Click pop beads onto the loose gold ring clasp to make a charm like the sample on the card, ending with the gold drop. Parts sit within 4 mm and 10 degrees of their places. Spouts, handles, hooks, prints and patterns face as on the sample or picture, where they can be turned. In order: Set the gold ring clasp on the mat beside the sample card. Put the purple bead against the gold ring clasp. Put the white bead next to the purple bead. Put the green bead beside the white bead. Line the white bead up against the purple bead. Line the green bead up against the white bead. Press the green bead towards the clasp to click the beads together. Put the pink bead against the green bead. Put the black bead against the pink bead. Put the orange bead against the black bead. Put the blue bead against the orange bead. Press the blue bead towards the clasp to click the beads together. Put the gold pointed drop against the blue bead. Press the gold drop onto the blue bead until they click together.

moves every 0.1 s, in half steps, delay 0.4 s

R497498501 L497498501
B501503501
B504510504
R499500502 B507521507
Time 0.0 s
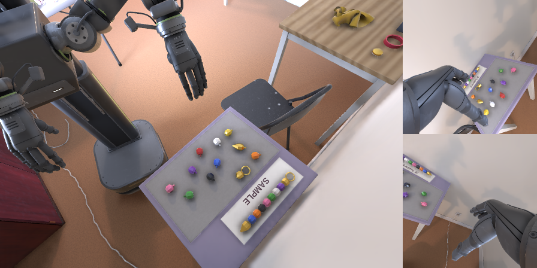C563 R406603295500600500543500410081t513490603i518589604m503590605r489590602l476588586e325535296 L481599336500600500457500590081t513510603i518411604m503410605r489410602l476412586e455565429

B511531511
B514540514
B517548517
B519554519
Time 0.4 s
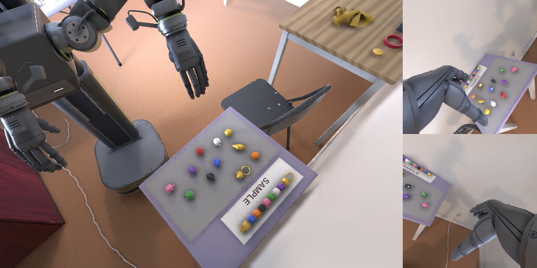C563 R407602295500600500543500410081t513490603i518589604m503590605r489590602l476588586e328535296 L482598336500600500457500590081t513510603i518411604m503410605r489410602l476412586e457565430

B520558521
B520559521
B520559521
B520557521
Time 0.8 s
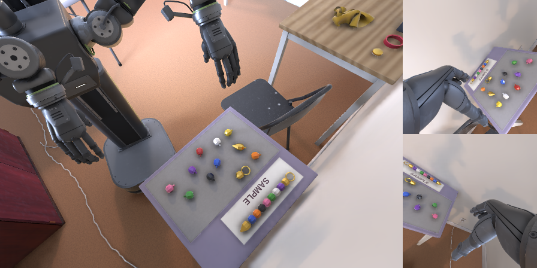C563 R431603301500600500547500412081t513490603i518589604m503590605r489590602l476588586e348535297 L504599345500600500453500588081t513510603i518411604m503410605r489410602l476412586e472565436

B519554519
B517548517
B514540514
B511530511
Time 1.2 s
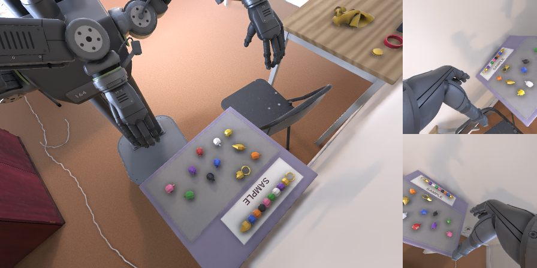C563 R462603310500600500553500415081t513490603i518589604m503590605r489590602l476588586e378535301 L533599358500600500447500585081t513510603i518411604m503410605r489410602l476412586e494565447

B507520507
B504510504
hold
hold
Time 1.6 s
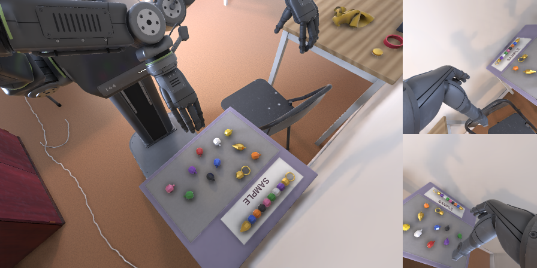C563 R486603318499600500557500418081t513490603i518589604m503590605r489590602l476588586e404535305 L554599370500600500443500582081t513510603i518411604m503410605r489410602l476412586e511565457

hold
hold
hold
hold
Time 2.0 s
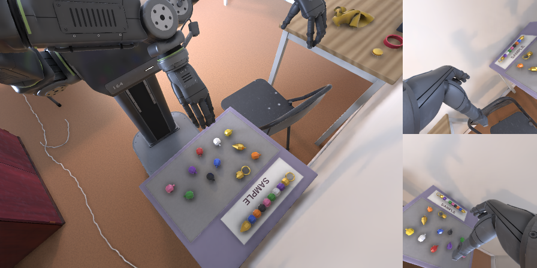C563 R490602319500600500557500418081t513490603i518589604m503590605r489590602l476588586e410535306 L557598372500600500442500582081t513510603i518411604m503410605r489410602l476412586e516564460

hold
hold
hold
Ri499500500m500492500r500497501
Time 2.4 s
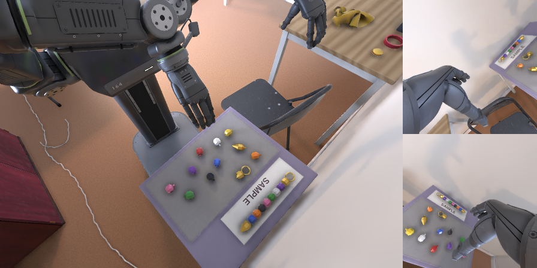C563 R490603319500600500557500418081t513490603i518589604m503590605r489590602l476588586e411535306 L558599372500600500442500582081t513510603i518411604m503410605r489410602l476412586e516565460

Ri497500500m500471494r500480499l501490505
Ri496500500m501454476r501451484l504464503
Ri496500500m502458464r502450462l506447484
Rm502477467r502468458l505458462
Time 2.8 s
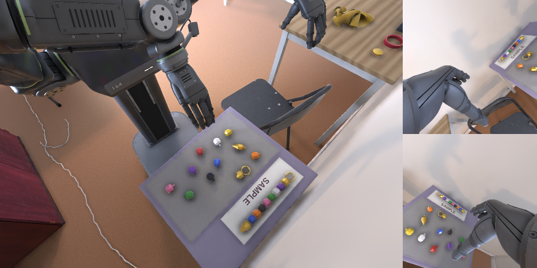C563 R490603319500600500557500418081t513490603i518589604m503590605r489590602l476588586e411535306 L557599372500600500442500582081t513510603i518411604m503410605r489410602l476412586e516565460

Rr501490472l502482463
Rm500498493l500498479
Rm500500496r500500498l500501493
Rm500500497r500500498
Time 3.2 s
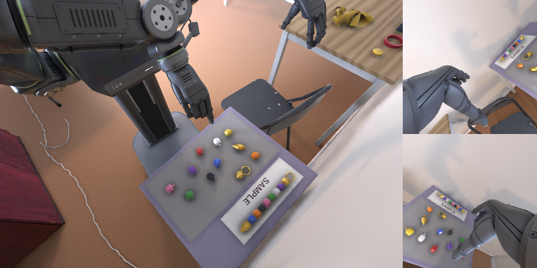C563 R490603319500600500557500418062t513490603i513589604m505540577r491537577l481541581e411535306 L557599372500600500442500582081t513510603i518411604m503410605r489410602l476412586e516565460

R496504507507500500500
R494514522521502501500r500500498
R492528542541504501500r500500498e503518476
R491538567563508500500e500526465
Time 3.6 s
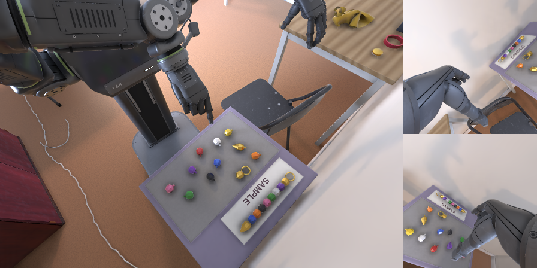C563 R490603319500600500557500418061t513489603i513589604m505537564r491533559l482533551e411535306 L557599372500600500442500582081t513510603i518411604m503410605r489410602l476412586e516565460

R488538591586512500500e498538452
R489526612609520500500e497552438
R493504624629530502500e494566429
R503472623645542503500e491580422
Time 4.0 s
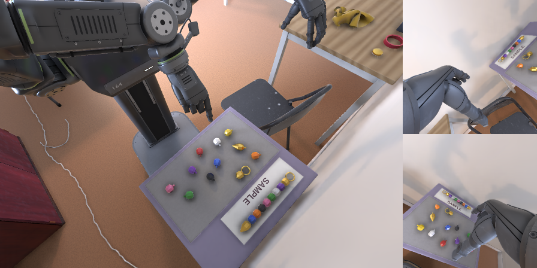C563 R490605322499600510557509418061t513489603i513589604m505537563r491533557l482533550e411537304 L557599372500600500442500582081t513510603i518411604m503410605r489410602l476412586e516565460

R518436606659556507500e485594416
R533404569668572512500e479608415
R553388513673588522500e472618418
R567396447676600533500e463626425
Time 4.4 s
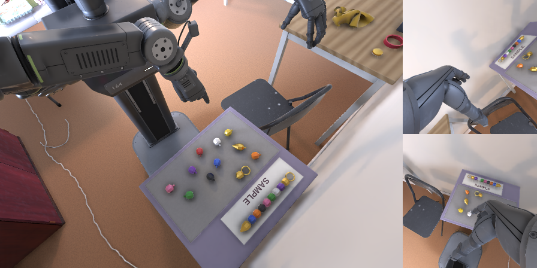C563 R488609344504572569547559434061t513489603i513589604m505537563r491533556l482533550e410544295 L557599372500600500442500582081t513510603i518411604m503410605r489410602l476412586e516565460

R575428382675608546500e457634432
R572480329669614561500
R554546297660614575500
R526612292650610587500e437636465
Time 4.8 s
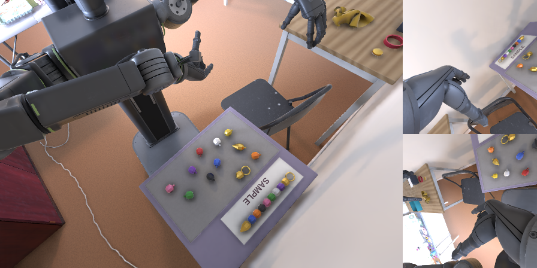C563 R496591356539491592525597499061t513489603i513589604m505537563r491533556l482533550e407559282 L557599372500600500442500582081t513510603i518411604m503410605r489410602l476412586e516565460

R490668310640602597500e434628477
R454708347629592605500e433616488
R420722392616578606500e437600497
R395714437603564601500e440584504
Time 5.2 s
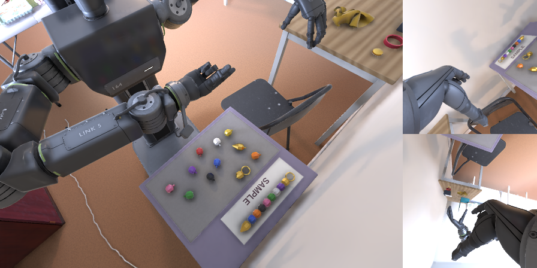C563 R509588326589458517519568571061t513489603i513589604m505537563r491533556l482533550e400580272 L557599372500600500442500582081t513510603i518411604m503410605r489410602l476412586e516565460

R384692475590550596500e440574506
R384658503578538584500e450560510
R393624520565528571500e459546510
R411590524550520558500e467534508
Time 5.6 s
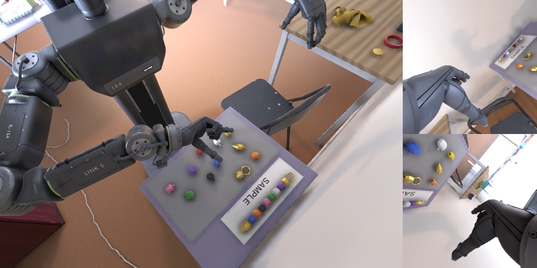C563 R503622299588525459536521591061t513489603i513589604m505537563r491533556l482533550e389600270 L557599372500600500442500582081t513510603i518411604m503410605r489410602l476412586e516564460

R436558522534512541500
R461532514519506523500
R481512508
hold
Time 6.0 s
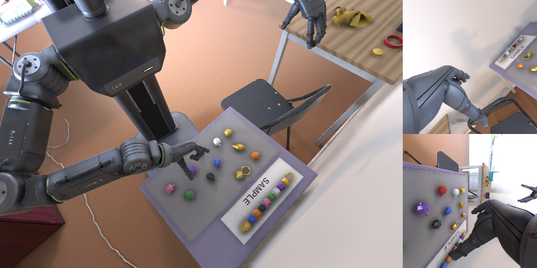C563 R484650299555576465551503586061t513489603i513589604m505537563r491533556l482533550e380611271 L557599372500600500442500582081t513510603i518411604m503410605r489410602l476412586e516565460

hold
hold
hold
hold
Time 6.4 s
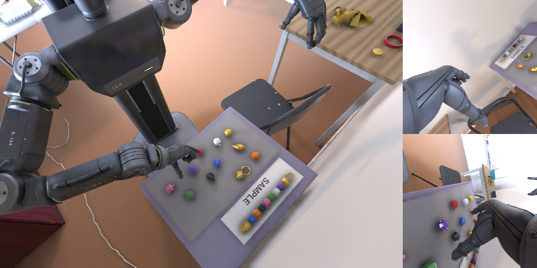C563 R477656301543586473554500584061t513489603i513589604m505537563r491533556l482533550e377613272 L557599372500600500442500582081t513510603i518411604m503410605r489410602l476412586e516565460

hold
R496498502
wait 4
Li499500500m500506500r500501500
Li498500500m500528495r500517501l501507503
Li496500500m501547477r501544490l503531505
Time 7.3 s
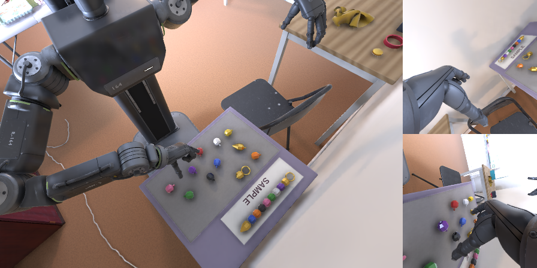C563 R477656302542586473554500584061t513489603i513589604m505537563r491533556l482533550e377613272 L557599372500600500442500582081t513510603i518411604m503410605r489410602l476412586e516565460

Li496500500m502543464r502553464l506551488
Lm503524467r502537456l505546464
Lr501513466l505522461
Lm500502493l501503476
Lm500501495r500500496l500499494
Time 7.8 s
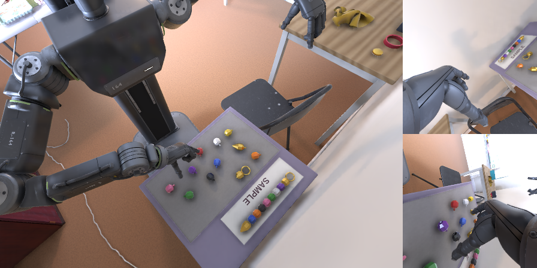C563 R477656302542586473554500584061t513489603i513589604m505537563r491533556l482533550e377613272 L557599372500600500442500582068t513510603i515411604m503449592r490442599l478433591e516565460

R497502501501500503500t500503501i500498501 L497500498500502500500t500498501i500503501m500500496r500500498l500500497
R498520499507500509500t500508501i500492501 L487514483496516502500t500492501i500508501l500500498
R499540497511500516500t500511501i500489501 L476532462490534506500t500489501i500512501
R501556498514500523500t500512500i500488500 L461558433482560515500t500488501i500510500
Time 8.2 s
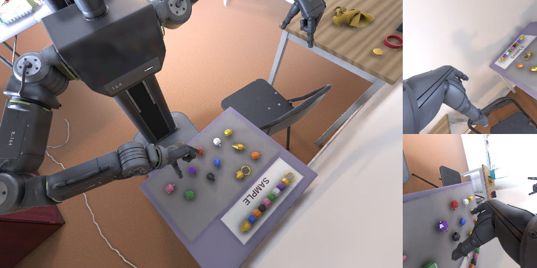C563 R477656302542586473554500584061t513489603i513589604m505537563r491533556l482533550e377613272 L557599372500600500442500582060t513511603i513412604m505463566r491467558l482467553e516565460

R503558499514500523500t500511500i500492499 L449576409475578522500
R502542501510500518500t500512500i500491499 L444588392473584533500i500507499
Rt500505500i500497500r500501499 L440592385472576539500t500497498i500503499
R497506501t500508500i500492500m500500498r500501498l500500498 L438592381478548541500t500493499i500504500
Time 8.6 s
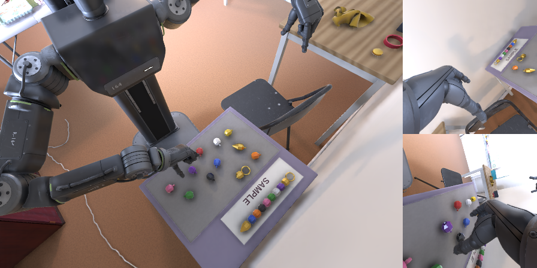C563 R476660302537590476554500584046t513499605i513579606m505537563r491533556l482533550e378614272 L555602368498600497452501588047t513503604i513423607m505463562r491467556l482467550e518567459

Rt500503500i500496500m501500500r500500499l500500499 L439592380486516536500t500501500i500502500
Rt500503500i500495500 L437590379497480521500t500496500i500509500m500500499r500499499l500500499
Rt500499500i500499500m500500501r500500501l500500501 L436588378504458509500t500497500i500503500m499500500r500499500l501500500
Rt500499500i500501500 L433586378509446496500t500497500m500500501l501500500
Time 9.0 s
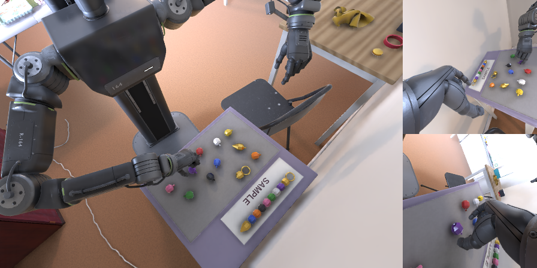C563 R477667302529594481554500584031t513510605i513570605m505537563r491534556l482533550e382617272 L546616350476596488494510599035t513495605i513430605m505463562r491467556l482467550e533587450

Ri500501500 L431584377512444488500t499500500m500500501
L432580376515444483500t500496500i500504500m500500499r500500499
L433580374516446481500t500498500i500499500m500500499r500501500
L433580374518450481500t500497500i500502500e480566327
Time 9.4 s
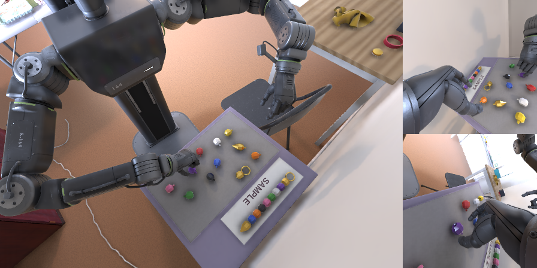C563 R477667302529594481554500584026t513513605i513565605m505537562r491534555l482533550e382617272 L536632330465592485484510598029t513491605i513436605m505463562r491466555l482467550e540606434

L435580382519456483500t500499500i500497500m500500501e477530332
L454574417509468493500e481514391
L479568457497482505500r500499500
L499566490485492517500
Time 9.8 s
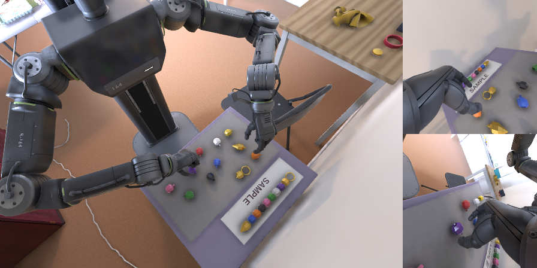C563 R477667302529594481554500584027t513512605i513566605m505537562r491534556l482533550e382617272 L525647309476596485457503590026t513488605i513436605m505463562r492466556l483467550e542621412

L505562503483496520500
L506544506488498516500e489532531
hold
hold
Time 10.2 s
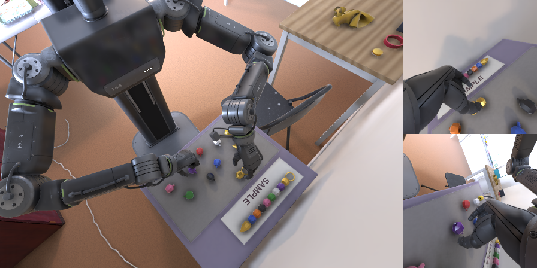C563 R476667301529594482554500584027t513512605i513566605m505537562r491534556l482533550e382617272 L518660295480597487443499582026t513488605i513434605m505463563r492466556l483467550e538626392

hold
hold
hold
hold
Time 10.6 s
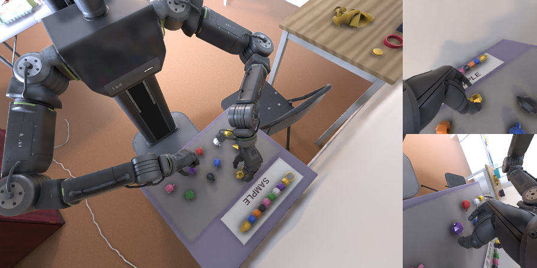C563 R477667302529594481554500584027t513512605i513566605m505537562r491534556l482533550e382617272 L519666296472594481442500582027t513488605i513434605m505463563r492466556l483467550e537631397

L497498501
hold
L496498502
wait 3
L500520500t500497500i500503500
L502538501t500495500i500505500
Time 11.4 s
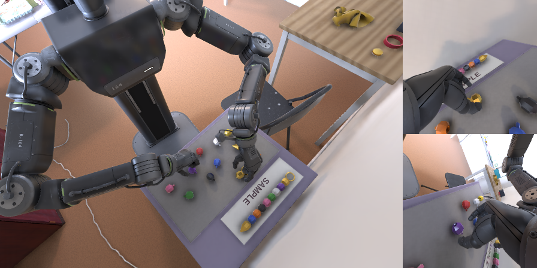C563 R477667302529594481554500584027t513512605i513566605m505537562r491534556l482533550e382617272 L519667296472594481442500581027t513488605i513434605m505463563r492466556l483467550e537631397

L502542501t500495500
L502530501t500495500i500505500
L500516500498498499500t500495500i500505500
Lt500495500i500505500
Lt500495500i500505500
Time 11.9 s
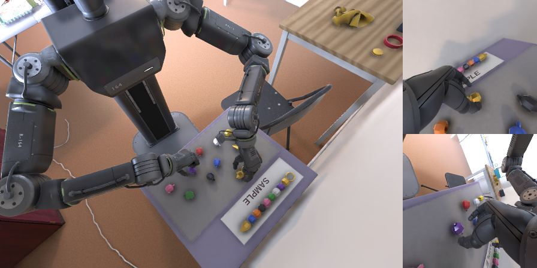C563 R477667302529594481554500584027t513512605i513566605m505537562r491534556l482533550e382617272 L519669296472594481442500581023t513485605i513436605m505463563r492466556l483467550e536632397

L499496502500500500500t499500500i500505500
L499482502i500505500
L497464498500504500500t500497499i500503499
L485450486500516500500t501489498i500506498m500500498r500500498l500500499
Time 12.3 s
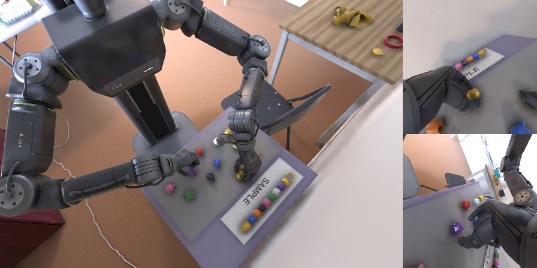C563 R477667302529594481554500584027t513512605i513566605m505537562r491534556l482533550e382617272 L519673296473594480442500581015t513480605i513442605m505463563r492466556l483467550e535634398

L470448468500536500500t502484496i501510497m500500497l500500498
L447462445500562500500t502484496i502512496r500500497
L432480427500582500500t501485496i502514496m500500497l500500498
L432506427499580502500t501486496m500500497r500500498l501500498
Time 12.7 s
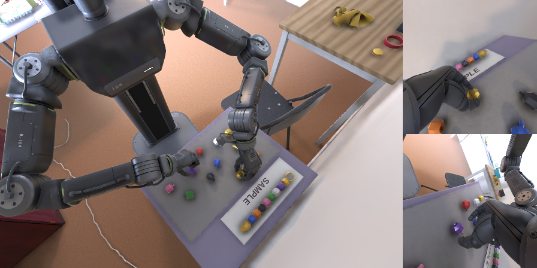C563 R477667302529594481554500584027t513512605i513566605m505537562r491534556l482533550e382617272 L519671296472594480442500581013t512480605i513446606m505463563r492466556l483467550e536633397

L444526438497566501500r500500498
L464540462497542501500m500500497r500500498l500500498
L481546484
L493534496m500500497r500500498l500500498
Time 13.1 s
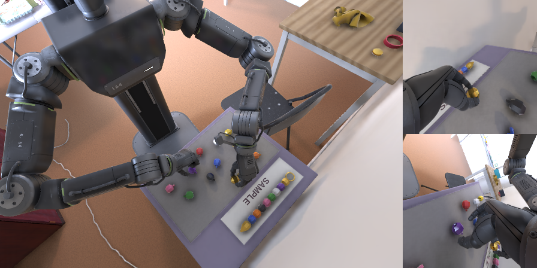C563 R477667302529594481554500584027t513512605i513566605m505537562r491534556l482533550e382617272 L512665288468594490468499595010t513477604i513445605m505463560r492466553l482467548e536630389

hold
Lm500500498r500500498l500499498
hold
L499500502
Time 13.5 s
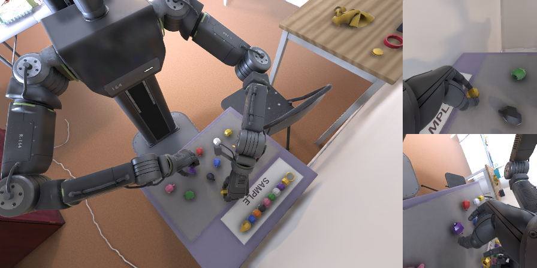C563 R477667301529594481554500584027t513512605i513566605m505537562r491534556l482533550e382617272 L505670280466594499497500600010t513477604i513445605m505463556r492466551l482467546e531631378

Lm500499499r500499499l500499499
hold
R499502502t500503500i500497500 Lt501490497i502511497
R499516502t500505500i500495500 L499500502500502500500t500496499i500504499
R501532503t500505500 L499500502500504500500t500501500i500499500m500501501r500501501l500501501
R500536504t500505500i500495500 Lt500501500
